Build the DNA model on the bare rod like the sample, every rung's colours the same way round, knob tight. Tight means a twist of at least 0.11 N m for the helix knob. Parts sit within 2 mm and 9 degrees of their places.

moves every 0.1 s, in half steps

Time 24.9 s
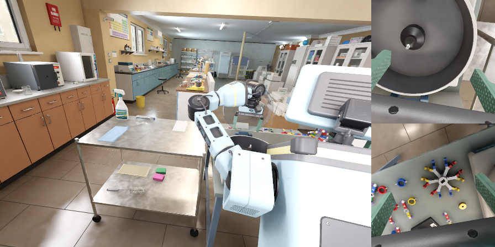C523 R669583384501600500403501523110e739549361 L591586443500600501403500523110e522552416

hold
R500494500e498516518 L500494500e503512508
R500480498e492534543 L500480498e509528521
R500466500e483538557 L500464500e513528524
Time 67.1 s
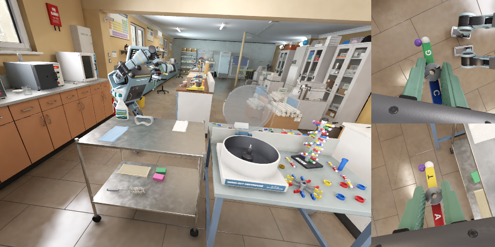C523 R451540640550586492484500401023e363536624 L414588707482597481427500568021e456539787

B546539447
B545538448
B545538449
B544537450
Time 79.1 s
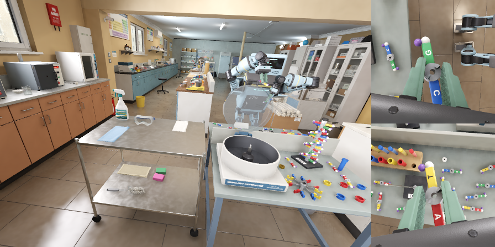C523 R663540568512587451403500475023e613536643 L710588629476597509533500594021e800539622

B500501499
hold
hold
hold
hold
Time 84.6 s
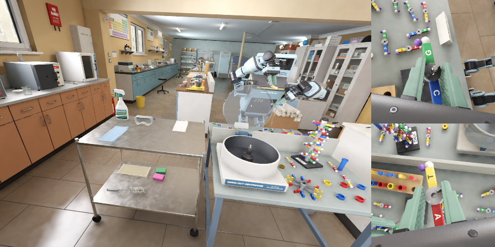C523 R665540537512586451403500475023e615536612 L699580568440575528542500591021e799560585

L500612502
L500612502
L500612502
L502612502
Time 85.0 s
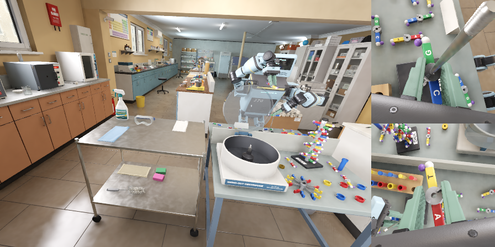C523 R665540537512587451403500475023e615536612 L699606568440575528542500591021e801572585

L502612502
L502612502e497552505
L500606502
L502598502
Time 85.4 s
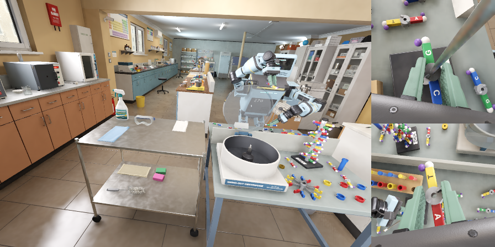C523 R665540537512587451403500475023e615536612 L698630568439574528542500591021e801584586

L502580502
L502556502
L502536502
L500522502
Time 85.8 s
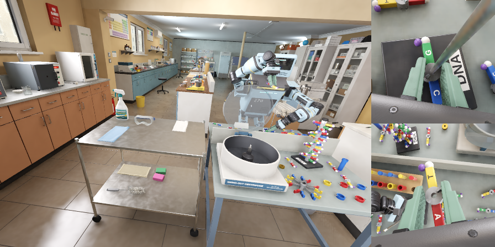C523 R664540537512587451403500475023e616536612 L699642567439574528542500591021e799591588

L502512502
hold
L502504502
hold
L500500500500500500500
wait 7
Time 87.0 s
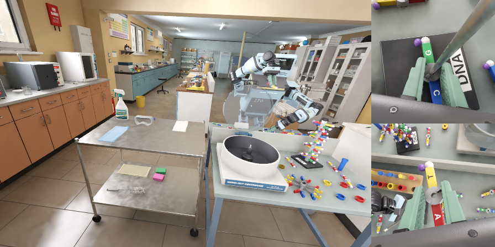C523 R665540537512587451403500475023e616536612 L698644568439574528542501591021e799592588

L500500500500500500515
hold
hold
hold
hold
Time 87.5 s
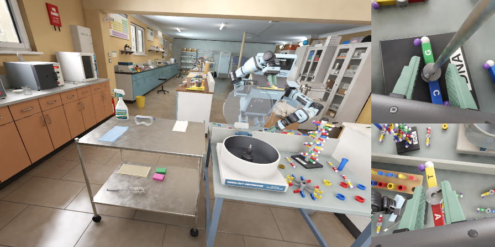C523 R665540537512587451403500475023e616536612 L698644568439574528542501591036e799592588

L510486497500500498500
L523466491
L533454488
L537456489500498500500
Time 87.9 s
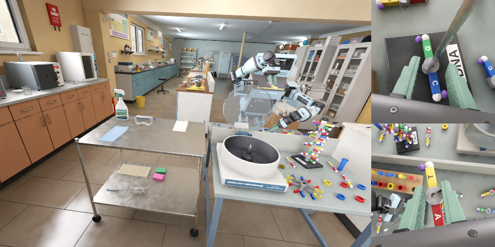C523 R665540537512586451403500475023e616536612 L703638566440575528542500591036e803588588

L553462489500494498500
L573466490499490496500
L596470493499486496500
L610474495499482494500
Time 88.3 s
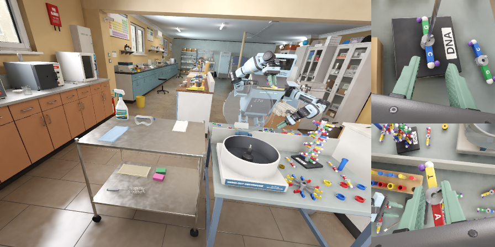C523 R664540537512586451403500475023e615536612 L718631564439576523535500593036e816583592

L614480495499480494500e596472550
L612488495500478498500e590476556
L600502494500480502500
L582514495501482504500
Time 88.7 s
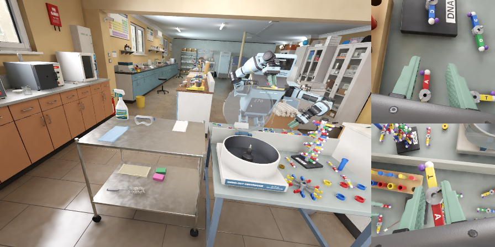C523 R665540537512586451403500475023e615536612 L741628563438577512520501598036e836579604

L554526495503486506500
L529534494503492506500
L512528496
L504514497
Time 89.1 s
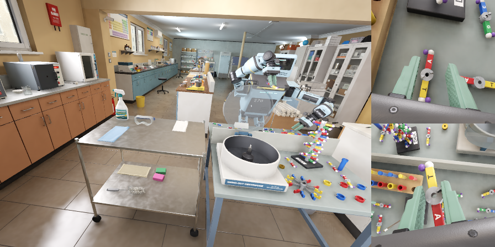C523 R665540537512587451403500475023e616536612 L749634563434575509514500599036e841582609

L500502500500500500500
hold
hold
L498514500
L496532501
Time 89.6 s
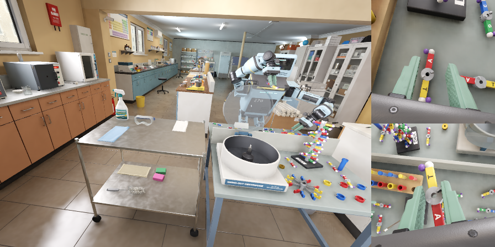C523 R665540537512586451403500475023e616536612 L749635563434575509514500599036e841583609

L496546503
L496548501
L496544501
L496536501
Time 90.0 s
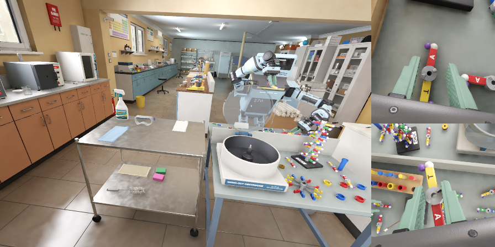C523 R665540537512587451403500475023e616536612 L748644563434575509514500599036e839587609

L498530500
L498522502
L498514500
L500508500
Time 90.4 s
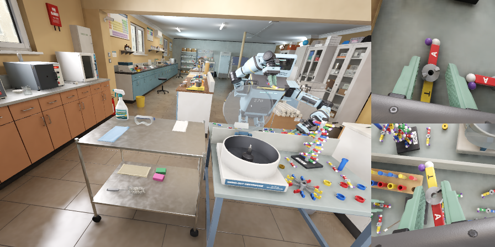C523 R665540537512587451403500475023e616536612 L748649563434575509514500599036e838590609

L500504500
hold
hold
L500500500500502502464
hold
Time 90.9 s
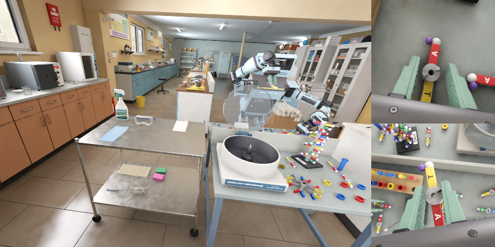C523 R665540537512587451403500475023e616536612 L747650563434575509514500599036e838590609

L500500500500500500500
L500500500
L502494500
L504472499e506480499
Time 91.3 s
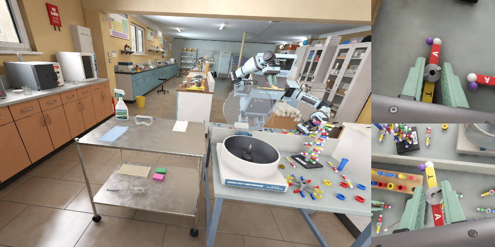C523 R665540537512587451403500475023e616536612 L748650563434574510514500599023e838590609

L504448499
L493440505
L477438511500500498500
L460426520500498498500
